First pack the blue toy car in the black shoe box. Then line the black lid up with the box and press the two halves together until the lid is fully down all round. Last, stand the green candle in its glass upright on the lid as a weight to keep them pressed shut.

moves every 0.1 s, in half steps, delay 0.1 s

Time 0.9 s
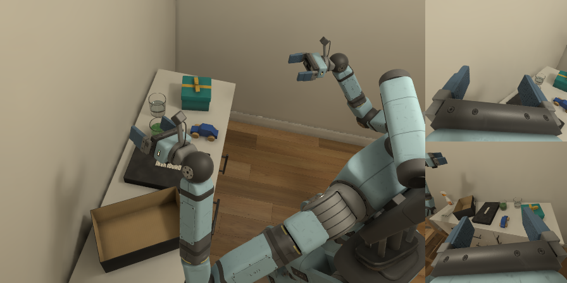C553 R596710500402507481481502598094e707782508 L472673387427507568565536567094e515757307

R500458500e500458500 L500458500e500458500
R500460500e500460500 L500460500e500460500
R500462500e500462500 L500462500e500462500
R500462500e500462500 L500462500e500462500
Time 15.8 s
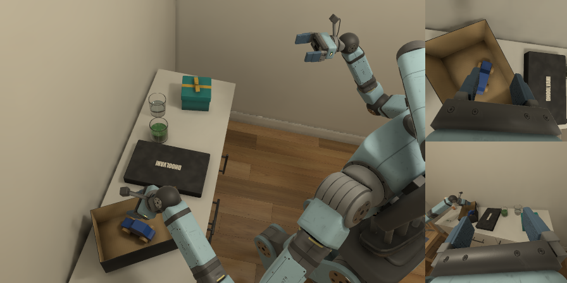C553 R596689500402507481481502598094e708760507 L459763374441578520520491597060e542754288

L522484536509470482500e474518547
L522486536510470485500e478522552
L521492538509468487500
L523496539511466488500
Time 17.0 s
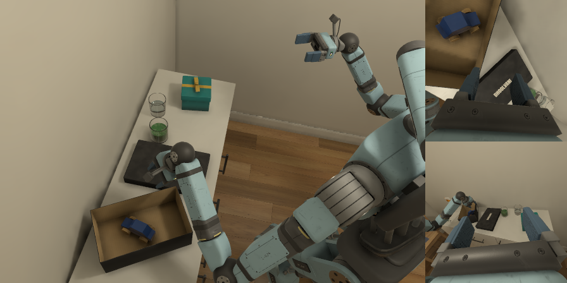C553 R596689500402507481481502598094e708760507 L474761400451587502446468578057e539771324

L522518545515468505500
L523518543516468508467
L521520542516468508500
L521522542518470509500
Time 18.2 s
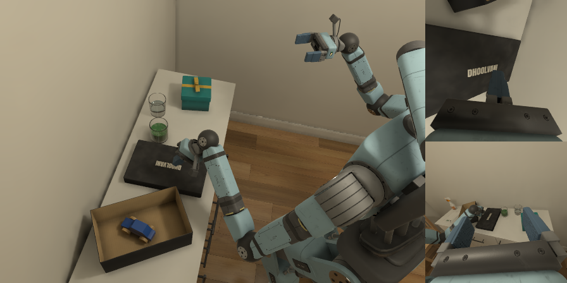C553 R596689500402507481481502598094e708760507 L488780428435576495424435509000e563787351

L514532525514482507500
L510522516509488505500
hold
L501502503
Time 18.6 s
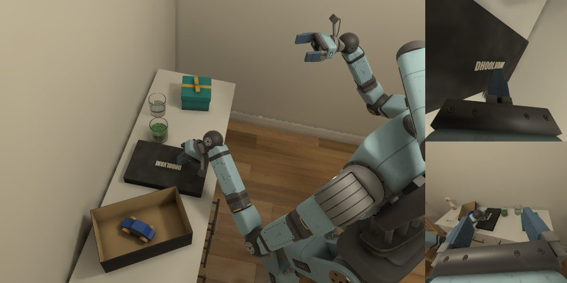C553 R596689500402507481481502598094e708760507 L491786433432573493427431493000e568789354

L500500500
hold
L500502500
L500514500
L500528500
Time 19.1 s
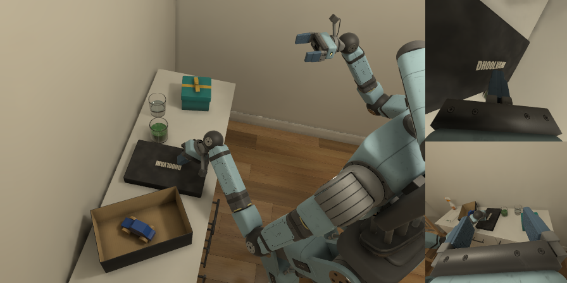C553 R596689500402507481481502598094e708760507 L491787433432573494427432494000e568789354

L500542500
L500548500
L500540500
L503526499
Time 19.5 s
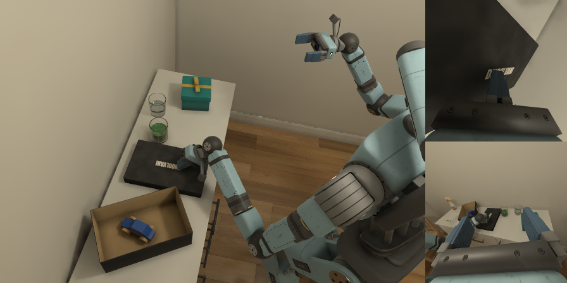C553 R596689500402507481481502598094e708760507 L491796433432573493427432493000e570790352

L513512497
L525506495
L542506492
L556506490
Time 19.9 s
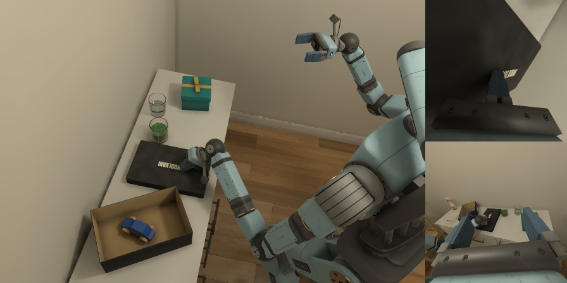C553 R596689500402507481481502598094e708760507 L496797432431572494428431493000e574791350

L564504490
L562504489
L547506490
L532506494
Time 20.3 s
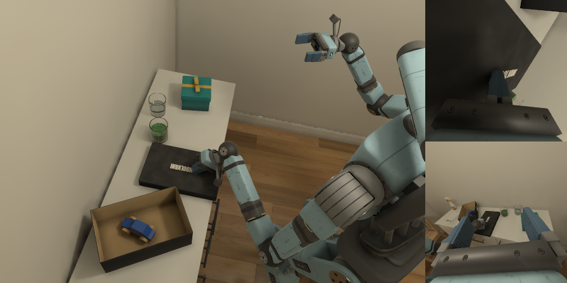C553 R596689500402507481481502598094e708760507 L508797430431572494428431494000e581792346

L517504497
L507504499
hold
hold
hold
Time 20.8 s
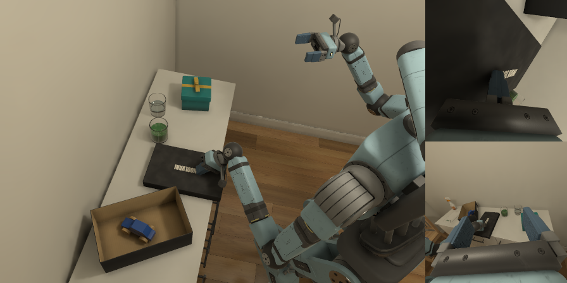C553 R596689500402507481481502598094e708760507 L510797430431573494428431494000e583792346

hold
L500490500
L504472502500500500500
L515456505500500504500
L534450513498500513500
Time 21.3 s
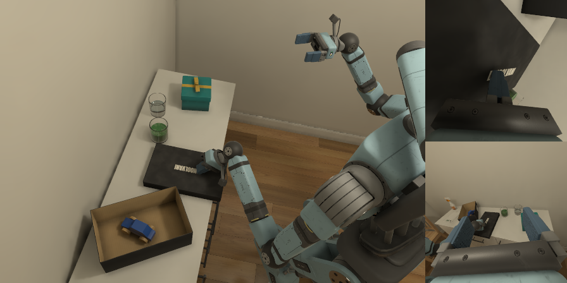C553 R596689500402507481481502598094e708760507 L511794430431572494428431494000e582792347

L554460525498500521500
L574476535499500529500
L587488540496500534500
L594494541495500536500
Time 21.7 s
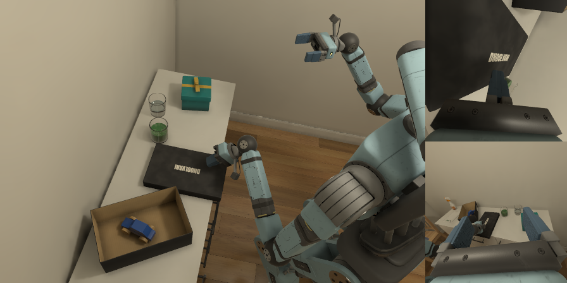C553 R596689500402507481481502598094e708760507 L525786436419559493441419495000e587793349

L594496541497500537500
L592498540497500537500
L579512534498500535500e515500514
L562530527499500533500e504500509
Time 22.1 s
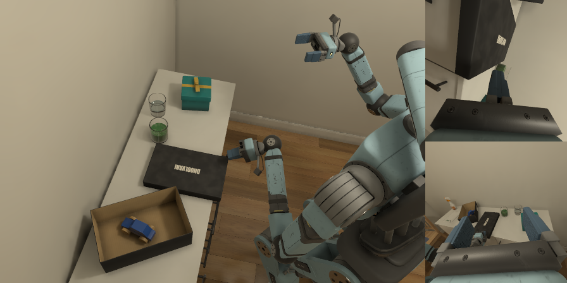C553 R596689500402507481481502598094e708760507 L545785445406534492466406497000e593794352

L537552516497500532500
L516560508497500528500
L503540504498500517500e472498502
L499514502e453494505
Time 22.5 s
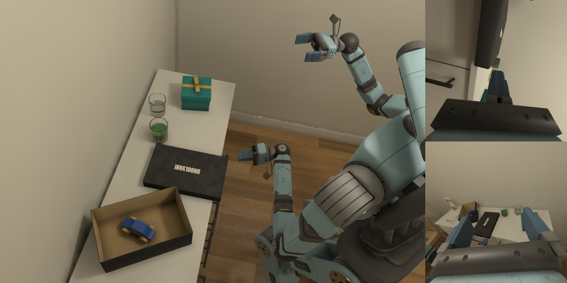C553 R596689500402507481481502598094e708760507 L552796448401512491488401499000e590793352

L498504499500500500517e448492505
L498518499499500506500e465494503
L496532500497500514540e482498504
L496530500497500514540e485498503
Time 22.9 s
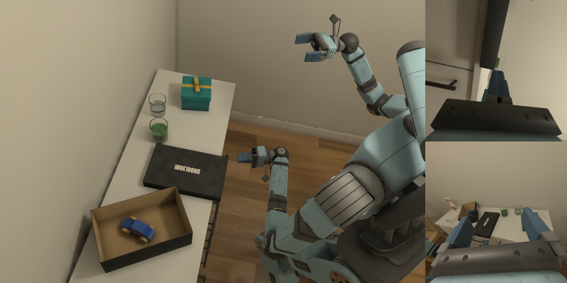C553 R596689500402507481481502598094e708760507 L552799448401507491493400499017e583792353

L496518500499500511540e481496506
L496508498e487496504
L501504498499500502500
hold
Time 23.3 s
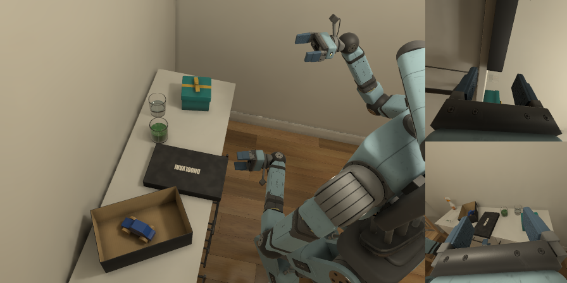C553 R596689500402507481481502598094e708760507 L551803448400500491500400500068e580792354

L500500500500500500500
L497500501
L489500499
L479500498e505502494
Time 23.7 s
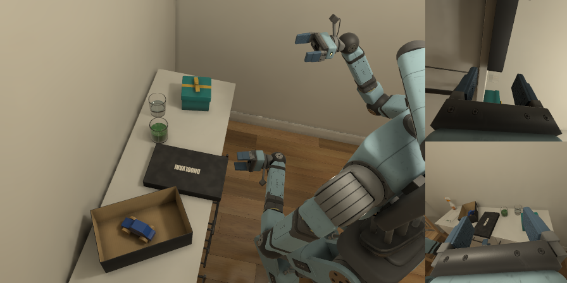C553 R596689500402507481481502598094e708760507 L551803448400500491500400500068e579792354

L463500497e514504489
L455500495e515504488
L457498496e516504490
L468500497e510502494
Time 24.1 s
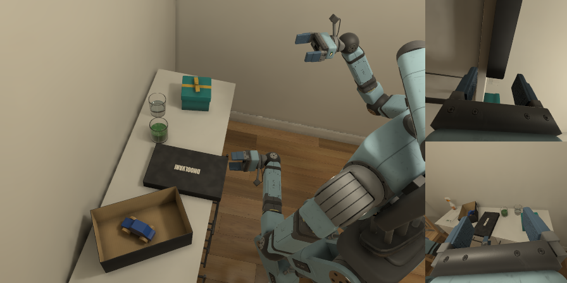C553 R596689500402507481481502598094e708760507 L544803447400500491500400500068e582792352

L483500498
L494500499
hold
L500500500500500500464
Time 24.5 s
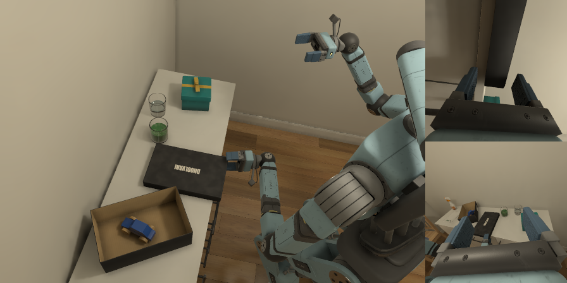C553 R596689500402507481481502598094e708760507 L539803447400500491500400500068e583792351

hold
hold
hold
hold
hold
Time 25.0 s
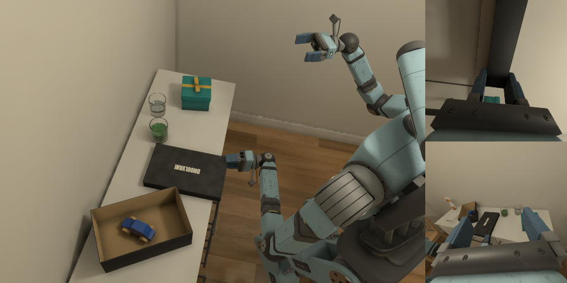C553 R596689500402507481481502598094e708760507 L539803447400500491500400500035e583792351

hold
L500500500500500500496
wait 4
L500484500
L500466500
L500442500
L500422500
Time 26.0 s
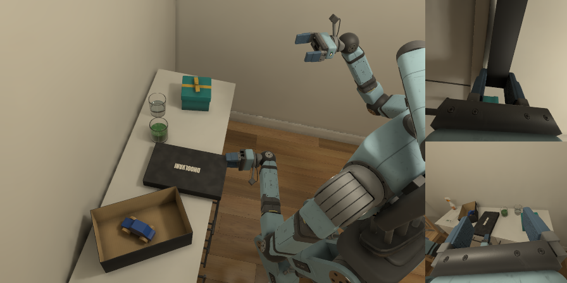C553 R596689500402507481481502598094e708760507 L539798447400501491499400500035e582792351

L500406500
L500400500
L497400496e504500511
L493408492501498503500e519502512
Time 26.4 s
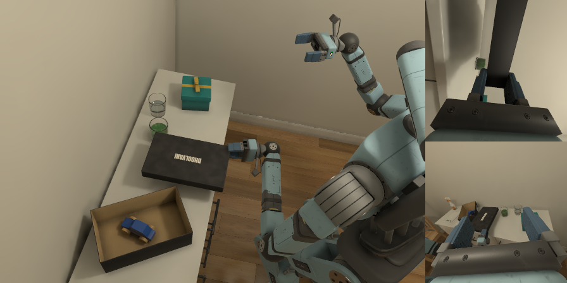C553 R596689500402507481481502598094e708760507 L539780447400501491499400500035e581792352

L480426478502492501500
L461448462502488501500
L441472443503482499500
L429488428503478499500
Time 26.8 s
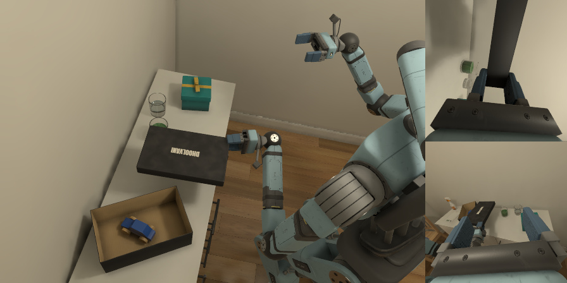C553 R596689500402507481481502598094e708760507 L533763440401501484499400499035e581792351

L423494421503476499500e509504473
L422496420505476498500e515504479
L423494421505476498500e495498479
L422492420503474499500e477494479
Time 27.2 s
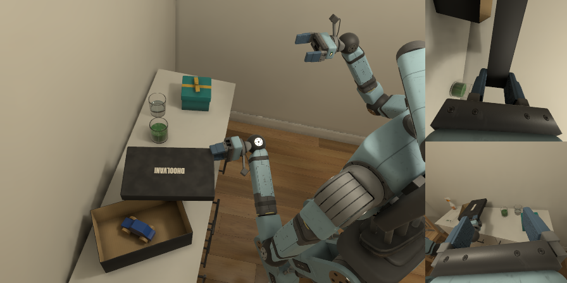C553 R596689500402507481481502598094e708760507 L516761423406504467498400495035e581792346

L422492420503474499500e473494482
L422492420504476497500e472494484
L426492424504478497500e471492486
L433492433503478499500e471492490
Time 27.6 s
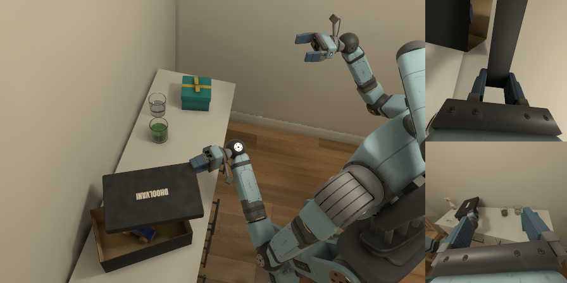C553 R596689500402507481481502598094e708760507 L499759405414506450497400492035e575791342

L448494447503482499500
L464496464503490499500
L484498483500496500500
L496498496
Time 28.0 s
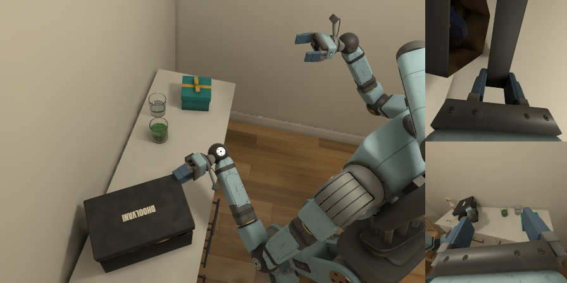C553 R596689500402507481481502598094e708760507 L489758395420509441497401489035e572790341

hold
hold
L499512502
L499526502502500501500
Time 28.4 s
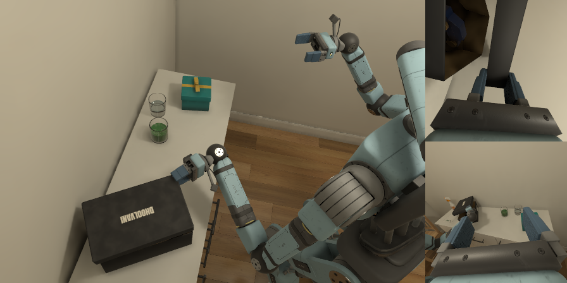C553 R596689500402507481481502598094e708760507 L488758395420508441497401490035e572790341

L500536500504500500500
L500540500
L498528504503500499500
L496512507
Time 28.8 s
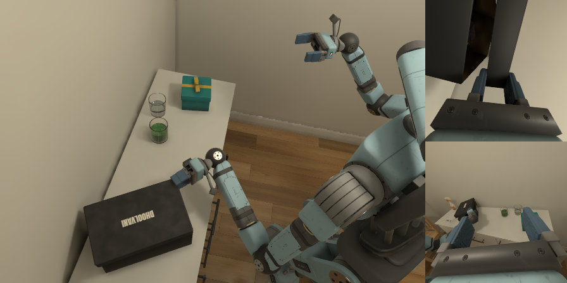C553 R596689500402507481481502598094e708760507 L488766395420510441497401487035e575791340

L495504511
L496502512498500499500
L497504510496500498500
L497506505497502496500
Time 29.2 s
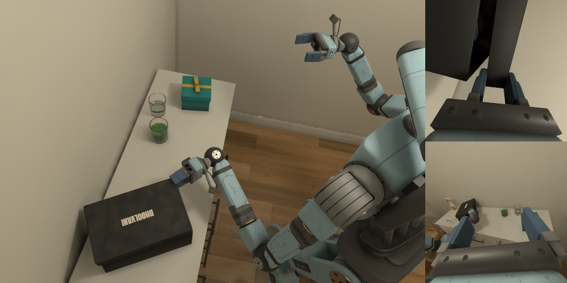C553 R596689500402507481481502598094e708760507 L487767397420510441496401488035e574791343

L500506504497502496500
L503504504
L509502505
L512502504502500501500
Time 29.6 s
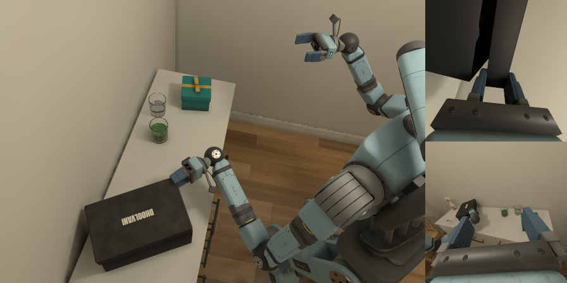C553 R596689500402507481481502598094e708760507 L488768398420511441494401489035e574791343

L510502503504500502500
L507504504504500504500
L505504503
L504502500504500502500
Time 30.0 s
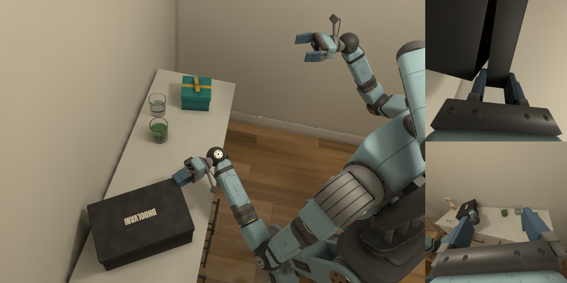C553 R596689500402507481481502598094e708760507 L490769399420511441496401487035e576791343

hold
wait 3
L500500500500498500510
L499500502500498500505
hold
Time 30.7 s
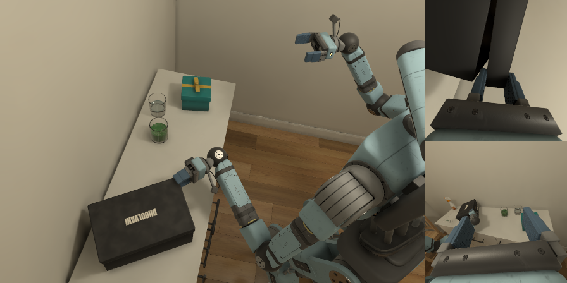C553 R596689500402507481481502598094e708760507 L490769399420511441497401486044e576791343

hold
hold
L503502504
L504504509
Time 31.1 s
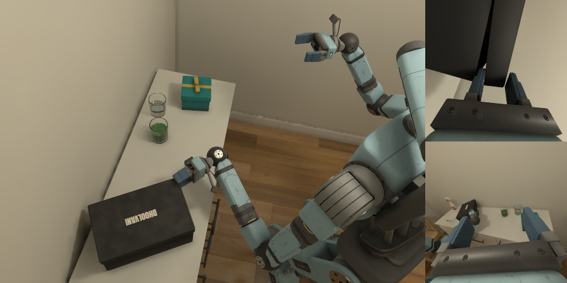C553 R596689500402507481481502598094e708760507 L490769399420511441497401485041e576791344

L506504514
L509504518
L511504523
L511504526e513504527
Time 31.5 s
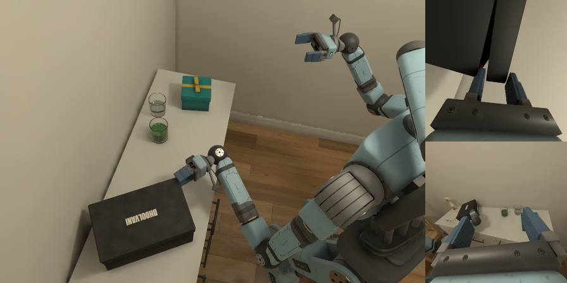C553 R596689500402507481481502598094e708760507 L491770402420511441497401486041e577791347

L511502523e523504530
L507502517e522504527
L504500509e512502515
L501500503
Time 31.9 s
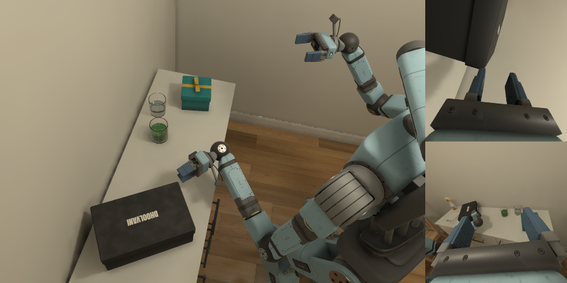C553 R596689500402507481481502598094e708760507 L493771407420511441497401486041e581792352

hold
hold
L498494499499502497500
L496486496499504493500
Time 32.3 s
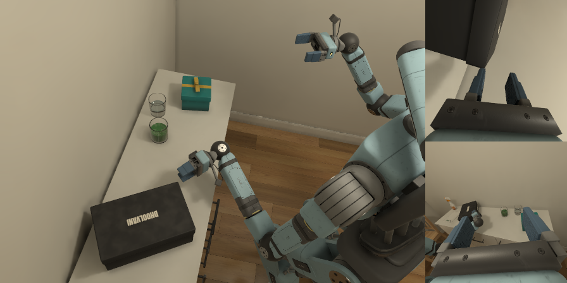C553 R596689500402507481481502598094e708760507 L493770407420511441497401486041e581792352

L489482486497506487500
L481484475497508480495
L472492461493510474500
L465498453491512469490
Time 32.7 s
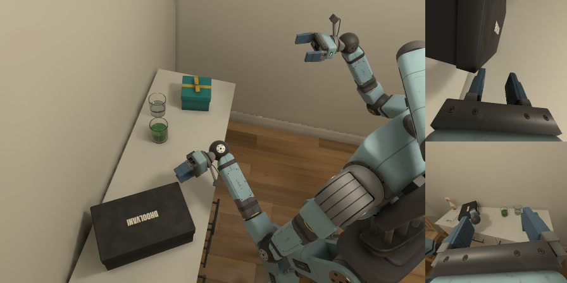C553 R596689500402507481481502598094e708760507 L489767401419521445481402490036e579792349

L463500450492514467500
L464502451494514468495
L464502451492512467500
L464500451492512467495
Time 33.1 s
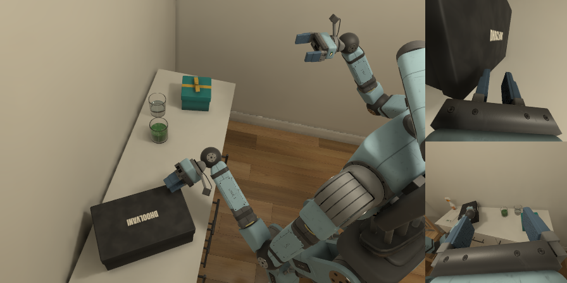C553 R596689500402507481481502598094e708760507 L481767390421539452457410498026e576791343

L463500450492514467500
L464500451492514467495
L466500452492512467500e464488473
L466500452494512468495
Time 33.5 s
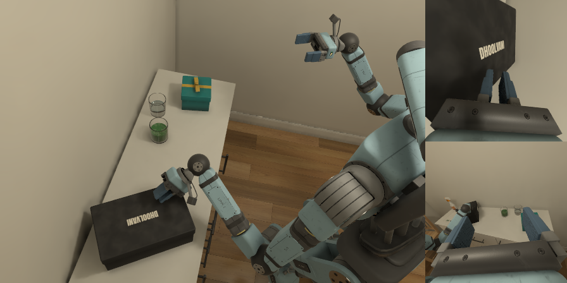C553 R596689500402507481481502598094e708760507 L473767380429555457436424509016e570789338

L465500449492514467500
L465500449492514467497
L468504452493512470500
L472508457494510472495
